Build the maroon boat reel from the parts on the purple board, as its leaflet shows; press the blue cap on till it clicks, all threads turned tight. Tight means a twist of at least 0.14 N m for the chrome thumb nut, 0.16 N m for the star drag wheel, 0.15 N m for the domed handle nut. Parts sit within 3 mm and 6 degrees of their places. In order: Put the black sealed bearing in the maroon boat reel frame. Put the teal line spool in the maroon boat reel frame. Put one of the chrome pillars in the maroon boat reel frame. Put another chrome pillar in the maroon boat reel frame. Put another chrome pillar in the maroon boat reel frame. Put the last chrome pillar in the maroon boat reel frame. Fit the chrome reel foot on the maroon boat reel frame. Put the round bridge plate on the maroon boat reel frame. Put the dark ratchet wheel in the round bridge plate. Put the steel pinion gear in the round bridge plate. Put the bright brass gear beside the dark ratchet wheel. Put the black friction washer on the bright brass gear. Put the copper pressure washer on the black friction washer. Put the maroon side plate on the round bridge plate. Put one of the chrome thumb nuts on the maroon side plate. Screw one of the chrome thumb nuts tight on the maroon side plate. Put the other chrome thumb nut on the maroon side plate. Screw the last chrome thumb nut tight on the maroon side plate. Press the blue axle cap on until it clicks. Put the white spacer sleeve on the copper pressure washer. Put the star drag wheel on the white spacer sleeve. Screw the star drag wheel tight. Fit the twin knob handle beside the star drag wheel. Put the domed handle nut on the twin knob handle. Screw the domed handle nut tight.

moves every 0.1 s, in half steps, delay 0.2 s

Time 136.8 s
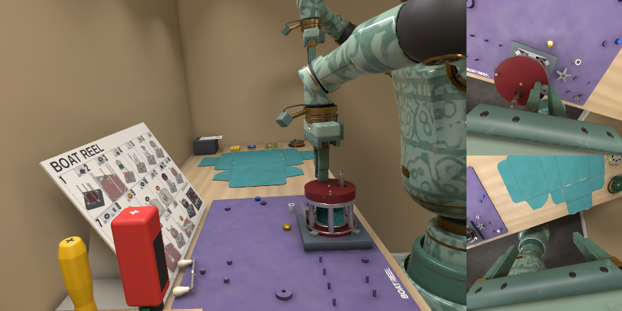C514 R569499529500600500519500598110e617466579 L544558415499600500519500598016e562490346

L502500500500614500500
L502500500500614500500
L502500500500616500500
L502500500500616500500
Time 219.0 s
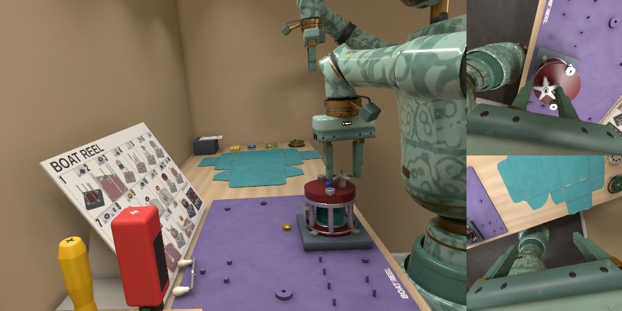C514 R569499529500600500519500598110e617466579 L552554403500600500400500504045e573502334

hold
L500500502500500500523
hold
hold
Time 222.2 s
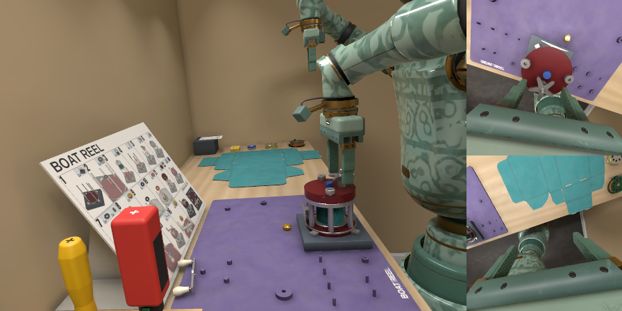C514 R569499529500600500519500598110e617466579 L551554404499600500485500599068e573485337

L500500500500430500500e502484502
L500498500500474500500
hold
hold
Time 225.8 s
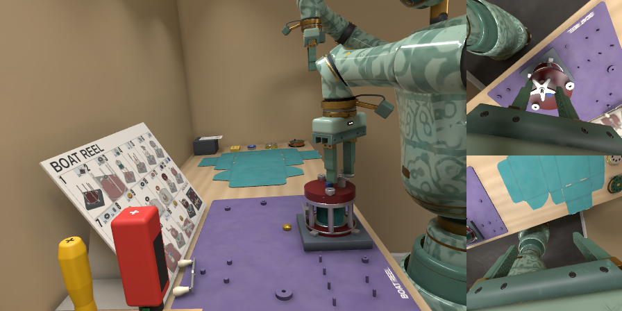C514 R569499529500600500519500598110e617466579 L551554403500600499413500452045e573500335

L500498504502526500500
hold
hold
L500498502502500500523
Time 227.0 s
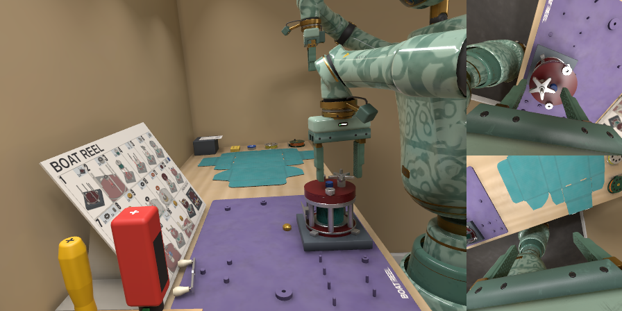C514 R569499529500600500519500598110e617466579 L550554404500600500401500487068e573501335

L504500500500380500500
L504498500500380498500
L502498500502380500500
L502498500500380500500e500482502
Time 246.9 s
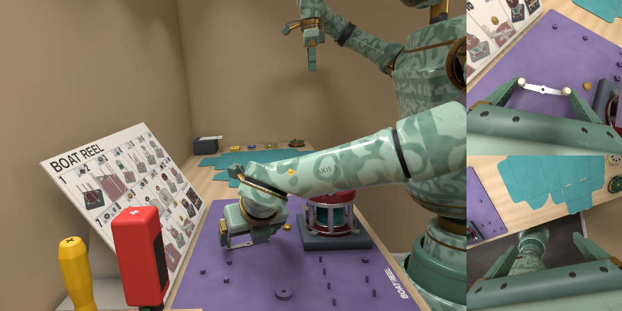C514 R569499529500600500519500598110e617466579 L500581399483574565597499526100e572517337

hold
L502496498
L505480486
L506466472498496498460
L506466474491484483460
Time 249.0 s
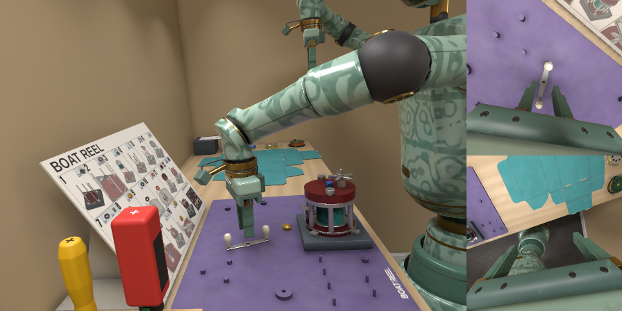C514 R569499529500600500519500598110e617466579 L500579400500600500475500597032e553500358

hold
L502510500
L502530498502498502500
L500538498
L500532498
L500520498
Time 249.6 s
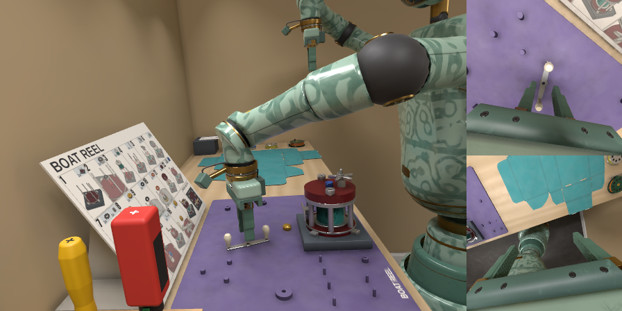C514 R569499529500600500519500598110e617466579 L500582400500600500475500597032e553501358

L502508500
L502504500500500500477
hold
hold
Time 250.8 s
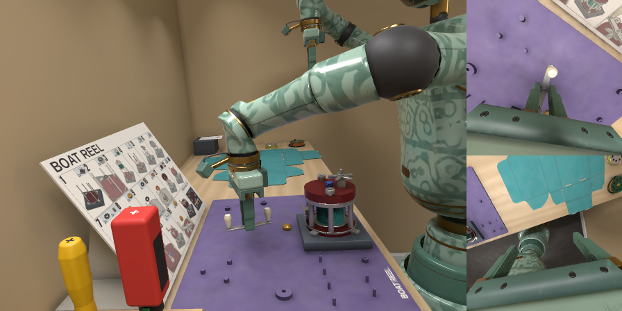C514 R569499529500600500519500598110e617466579 L503570400498600501485499599017e556494353

L586418505498590498500
L592432505498596498500
L594446505498600498500
L594460507498600498500
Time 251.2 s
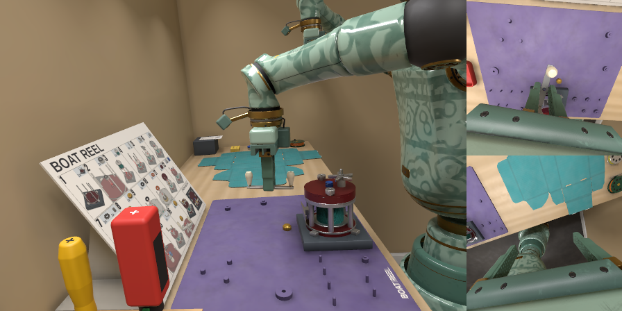C514 R569499529500600500519500598110e617466579 L519551401498600500542500591017e565489343

L596468507498600498500
L592478505498598498500
L586488505498592498500
L572498503498574498500
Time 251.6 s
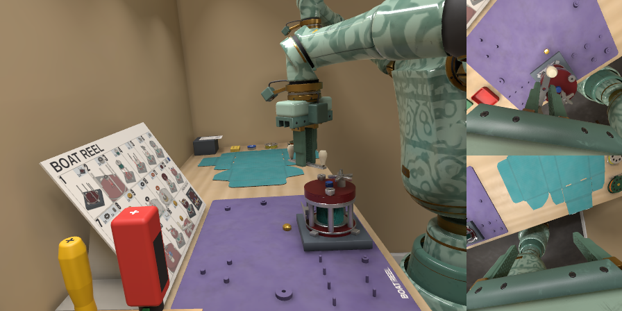C514 R569499529500600500519500598110e617466579 L536544402498600500588501548017e570489338

L550508504500552498500
L528510502500530498500
L512506501
hold
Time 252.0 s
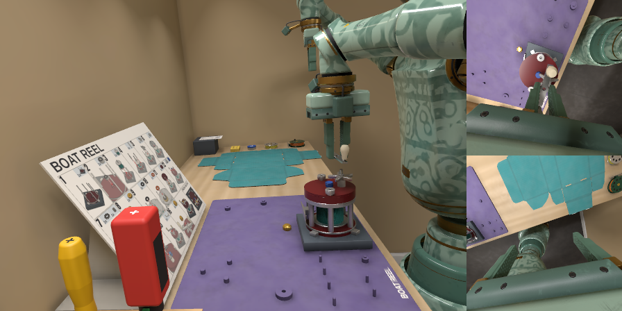C514 R569499529500600500519500598110e617466579 L551543404499600500600501494017e574491335

hold
hold
L500514500500500496500
L500528500502500494500
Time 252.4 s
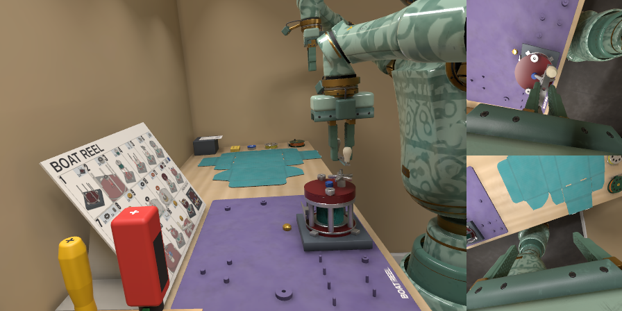C514 R569499529500600500519500598110e617466579 L552544404499600500600501491017e574491335

L500528500
L502522500500500498500
L502518500
L500516500
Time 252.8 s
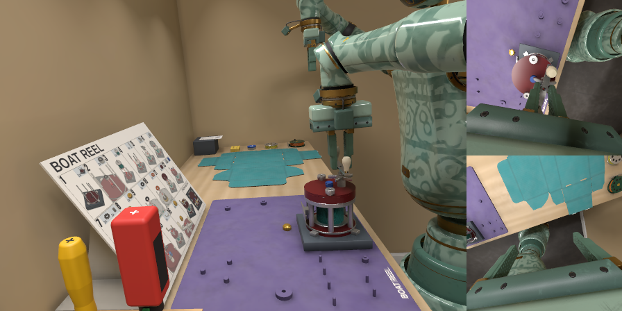C514 R569499529500600500519500598110e617466579 L551549404502600501600498491017e573493335

hold
hold
hold
hold
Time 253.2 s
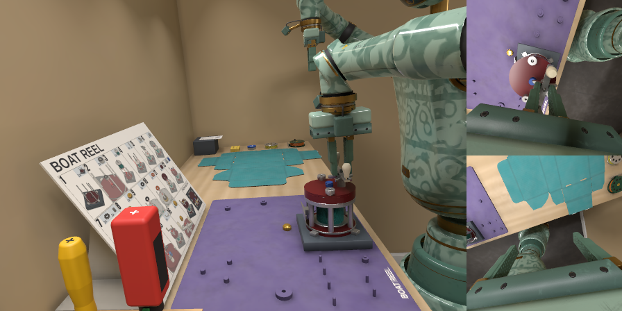C514 R569499529500600500519500598110e617466579 L551551404503600501600497491017e573495335

L502500500500500500510
L502500500500500500508
hold
hold
L500494500
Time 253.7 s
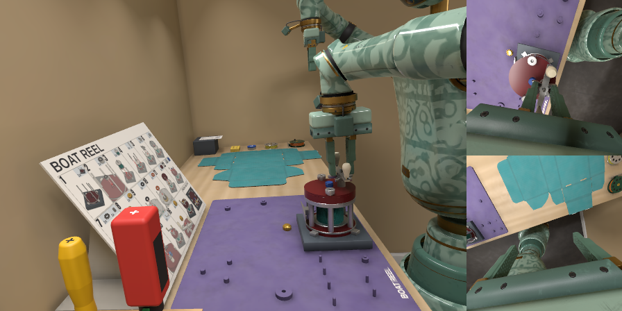C514 R569499529500600500519500598110e617466579 L552552404503600501600497491025e573495335

L498470500
L496446500500496500500
L488436503500484500500
Re502500500 L477442506498468498508e491460515
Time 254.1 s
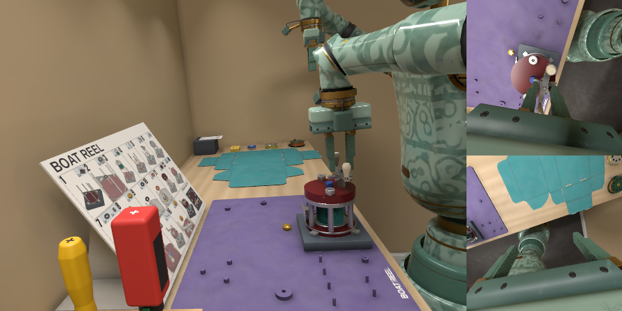C514 R569499529500600500519500598110e617466579 L551546404503600501600497492025e573492335

L463464511496448496500
L451488516496430496500
L440514520494416496500
L436534521492406497500
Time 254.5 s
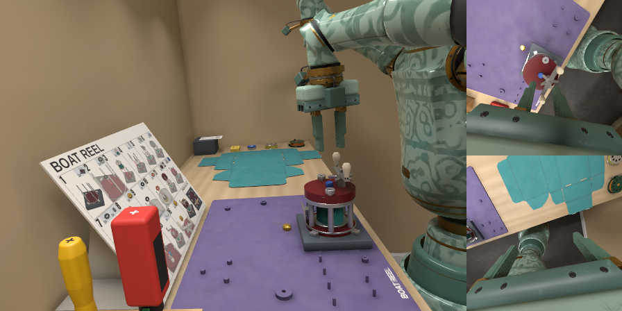C514 R569499529500600500519500598110e617466579 L544538406505600501596495528033e570485340

L436558523492404497500
L438576523492406497500
L444596520492412497500
L452608518494420500500
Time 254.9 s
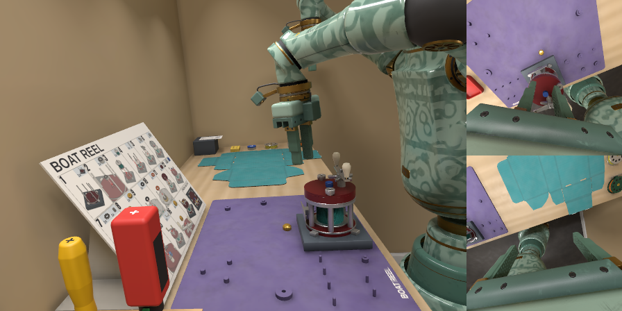C514 R569499529500600500519500598110e617466579 L532547410508600499563495578033e563484347

L469612514496438500500
L483606509496460500500
L494580504498480502500
L500552502500492502500
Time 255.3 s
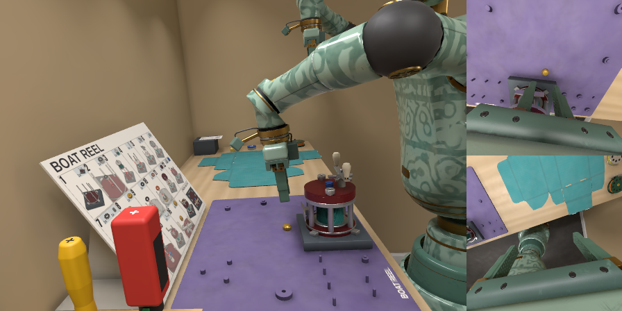C514 R569499529500600500519500598110e617466579 L523569413511599499515499599033e555491356

L504526500502498502500
hold
hold
hold
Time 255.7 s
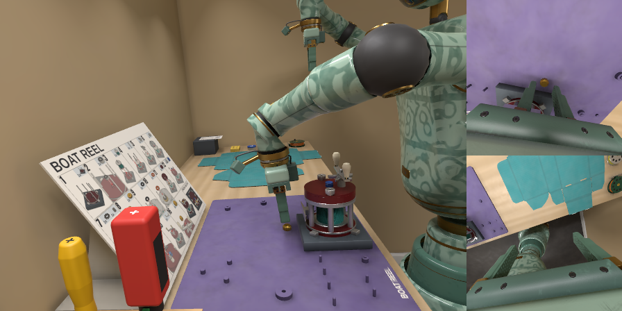C514 R569499529500600500519500598110e617466579 L522579414511599499509500600033e553498358

L502514500500500500493
L504528500
L504530500
L502522500
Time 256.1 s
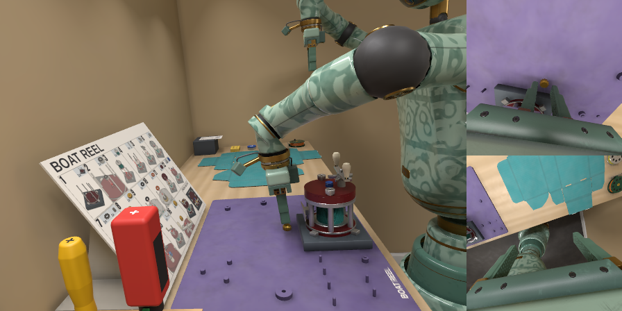C514 R569499529500600500519500598110e617466579 L523581414510599499509500600026e553498358

L502510500
L502502500500500500483
hold
hold
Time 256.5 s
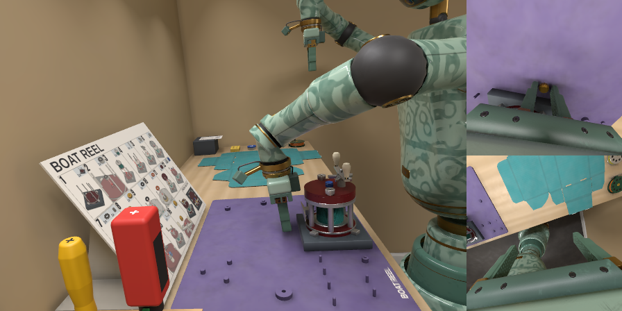C514 R569499529500600500519500598110e617466579 L523585414511599499509500600018e552501359

hold
L500494500
L498472500e502478498
L498442500
L500410498
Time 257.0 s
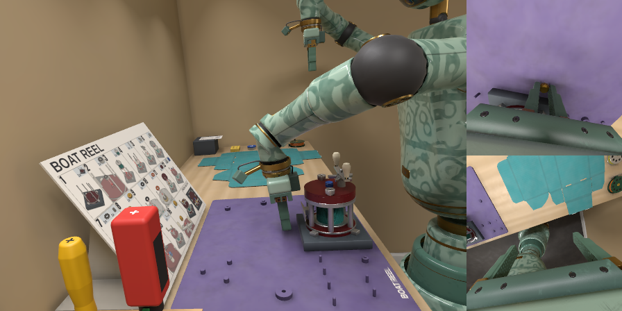C514 R569499529500600500519500598110e617466579 L523583414511599499509500600018e552499358

L506390494500498500500
L517382489498494500500
L531382486498492500500
L550390480498492498500
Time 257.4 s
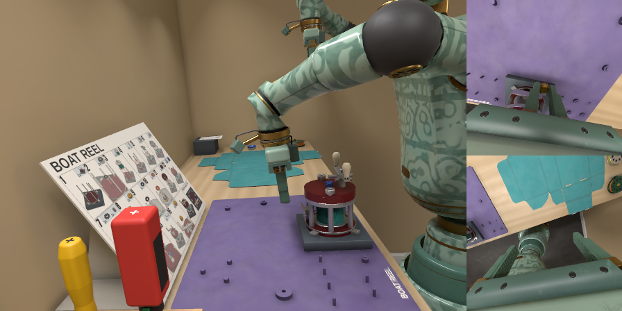C514 R569499529500600500519500598110e617466579 L523564413510600500508500600018e555491356

L564400475500490498500
L578420472500486498500
L586440470498486498500
L580472472498488496500
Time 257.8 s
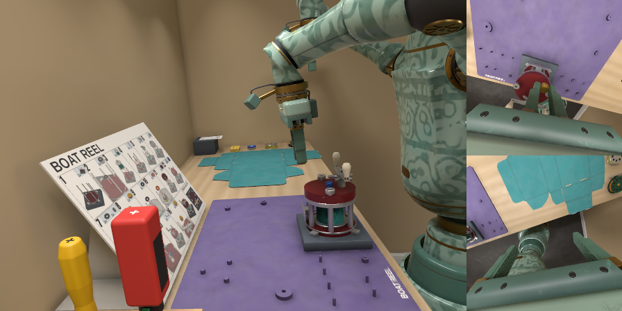C514 R569499529500600500519500598110e617466579 L536540408509600501499499600018e566478345

L566498479500490496500
L545516485
L527524492498496498500
L512516497
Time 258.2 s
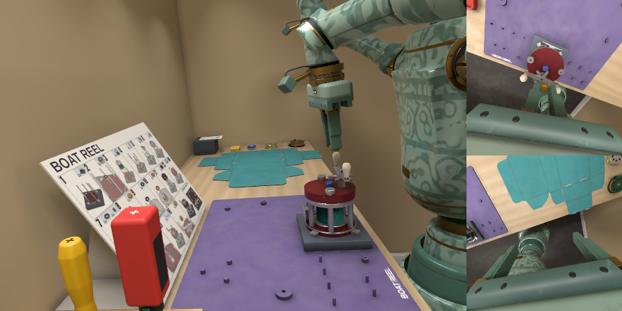C514 R569499529500600500519500598110e617466579 L550538404510599501493499600018e574479338

L504506500
hold
hold
L500512500502500500500
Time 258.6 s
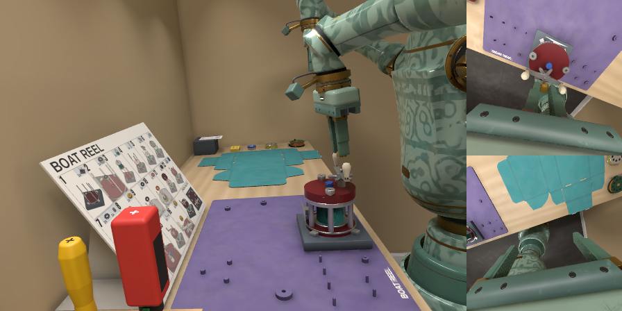C514 R569499529500600500519500598110e617466579 L552541404511599501491500600018e574480337

L500524500504500502500
L500528500504500502500
L500526500
L500522500502500500500
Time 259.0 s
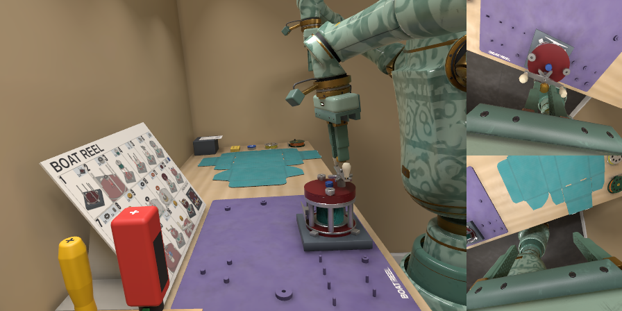C514 R569499529500600500519500598110e617466579 L551544404510599502491499600018e574481337

L502516500
L502508500
hold
hold
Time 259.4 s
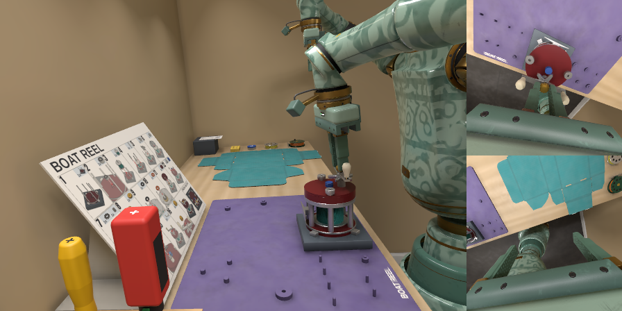C514 R569499529500600500519500598110e617466579 L551548404510599503491498600018e574484336

L502502500500500500512
hold
hold
hold
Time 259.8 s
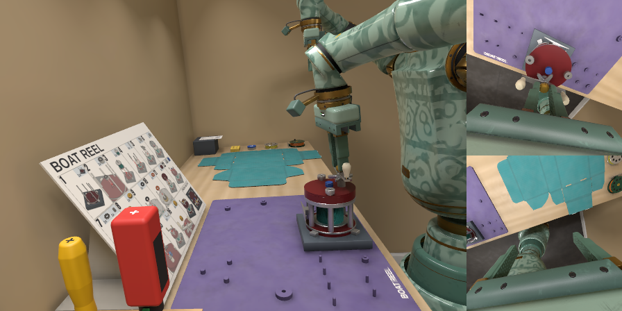C514 R569499529500600500519500598110e617466579 L551548404510599503491498600030e574484336

L500498500500500504500
L500500500499500510500
L502502500497500514500
L502502500497500514500
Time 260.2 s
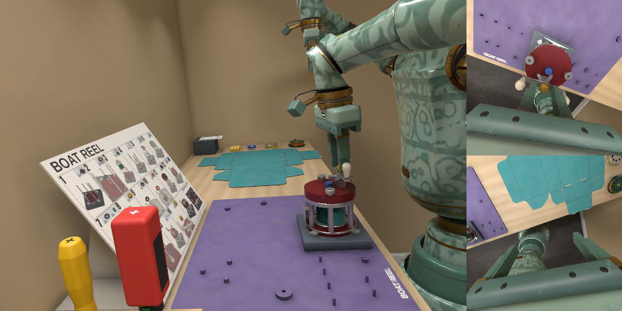C514 R569499529500600500519500598110e617466579 L551549404507600503491498600030e574484336

L502500500497502510500
hold
L500500500500500502480
L500500500
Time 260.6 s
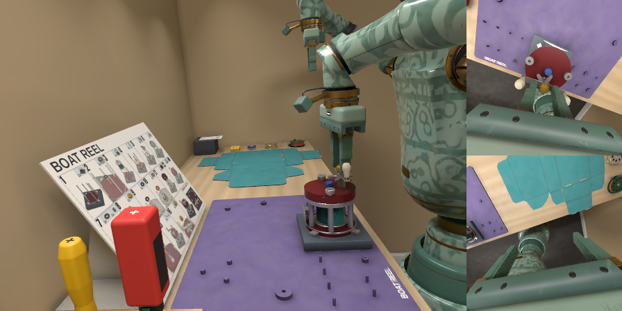C514 R569499529500600500519500598110e617466579 L551549404500600501492499600030e575484336

hold
hold
L502500500500526500500
L502500500498572500500
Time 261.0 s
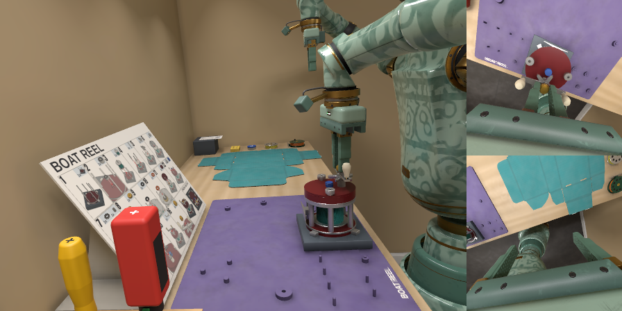C514 R569499529500600500519500598110e617466579 L551549404499600501492499600018e575484336

L502500500498604500500e496508502
L502500500500616500500
L502500500500618500500
L502500500500618500500
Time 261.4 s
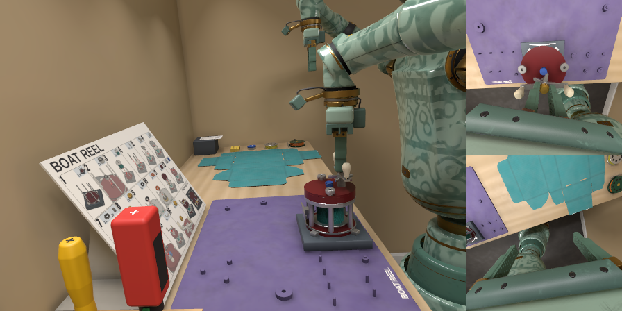C514 R569499529500600500519500598110e617466579 L551549404499600501555500584018e574486335

L502500500500618500500
L502500500500618502500
L500500500500618502500
L500500500500618502500e498506502
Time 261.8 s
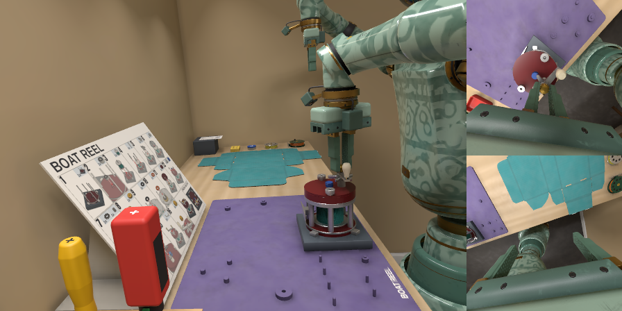C514 R569499529500600500519500598110e617466579 L551549404500600501599500512018e574490335

L500500500500618502500
L500500500500618502500
L500500500500618502500
L500500500500618502500
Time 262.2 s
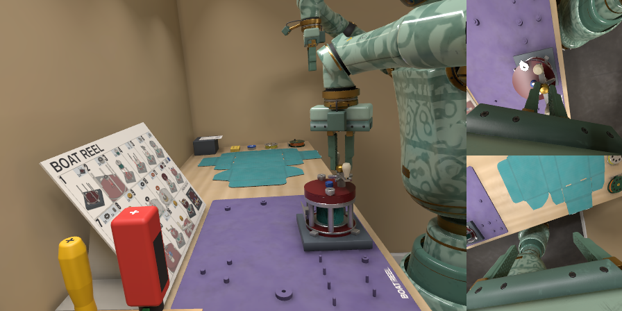C514 R569499529500600500519500598110e617466579 L551549404500600501580500440018e574491335

L500500500500616502500
L500500502500616502500
L500500502500618502500
L500500502500618502500
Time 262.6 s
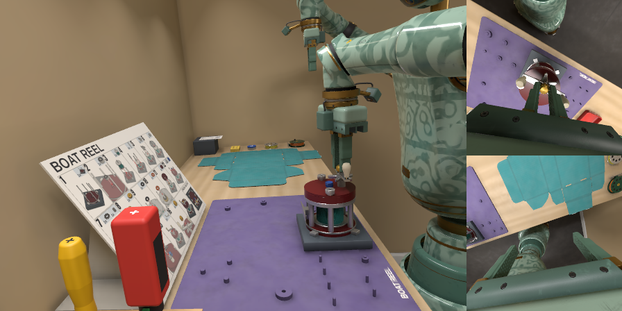C514 R569499529500600500519500598110e617466579 L552549403500600500507500400018e573495335

L500500502500618500500e498508502
L500500502500618500500
L500500502502618500500
L500500502502618500500
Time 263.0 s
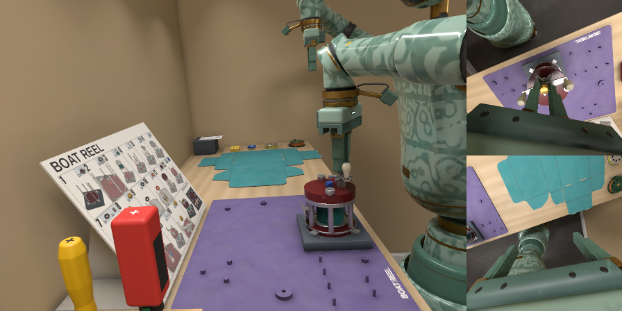C514 R569499529500600500519500598110e617466579 L551549403500600500421500438018e573498335

L500500502500592502500
L500500502500546502500
hold
hold
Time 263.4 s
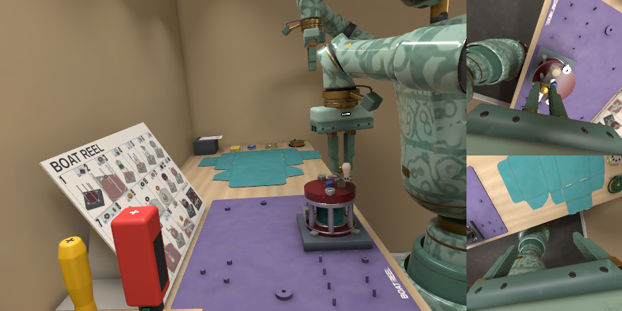C514 R569499529500600500519500598110e617466579 L551549403499600500400499497018e573501335

L502500502502500500512
hold
hold
hold
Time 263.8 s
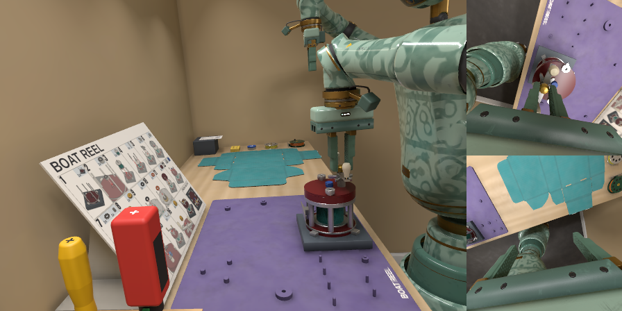C514 R569499529500600500519500598110e617466579 L551549403500600501400500498030e573501335

L500498500500492500500
L500498500500452500500
L500500500500410500500
L502500500500388500500
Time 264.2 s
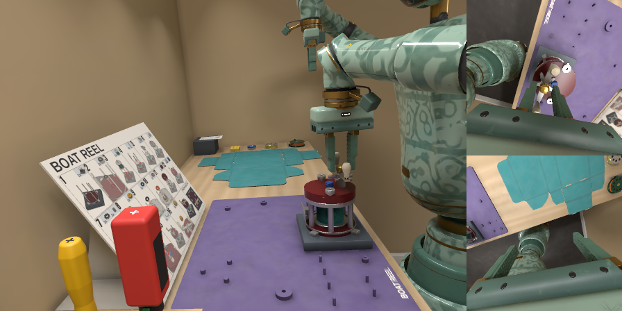C514 R569499529500600500519500598110e617466579 L551549404499600501401500483030e573500335

L500498500500384500500e500480502
L500498500500384498500
L500498500500384498500
L502500500500384500500
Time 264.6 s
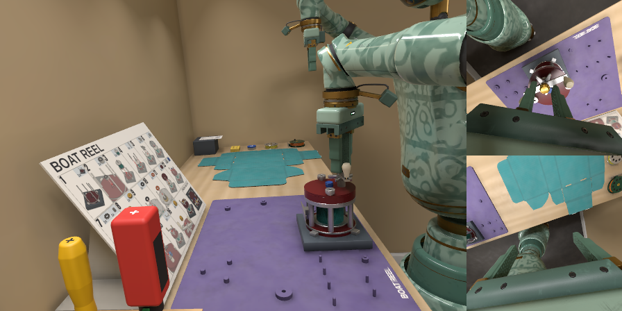C514 R569499529500600500519500598110e617466579 L551549404499600500446500416030e573497335

L502500500500384500500
L502498500500384500500
L500498498500384500500
L500500500500384500500e502482498
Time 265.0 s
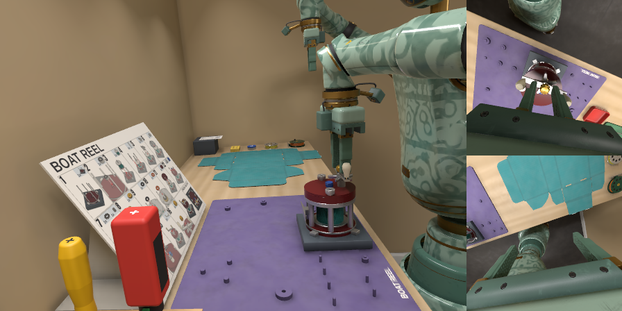C514 R569499529500600500519500598110e617466579 L551549404500600500518501402030e573495335

L500500500502384500500
L500498500500384500500
L502498498500384498500
L502500500500384498500
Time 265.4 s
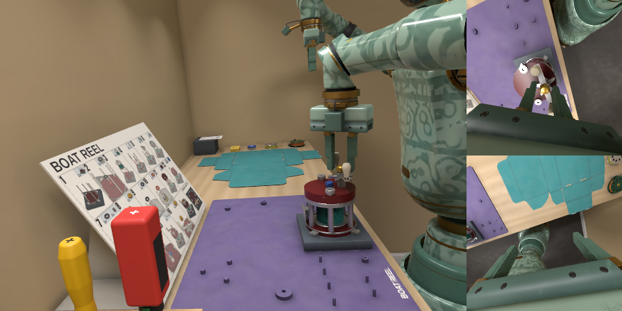C514 R569499529500600500519500598110e617466579 L551549404499600500591501458030e574492335

L502500500500384500500
L500498500500384500500
L500498500502384500500e506478500
L502500500502384500500
